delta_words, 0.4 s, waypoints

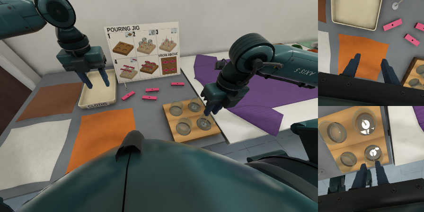R 189 314 224, 0 100 0, 98 0 20, 22. L -226 258 311, 0 100 0, 98 0 20, 51. Base. Head -12 52. Camera 445, 0 78 62, 100 0 0

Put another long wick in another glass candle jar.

R left 77 up 3 near 30 tipnear 1 L right 0 E501500
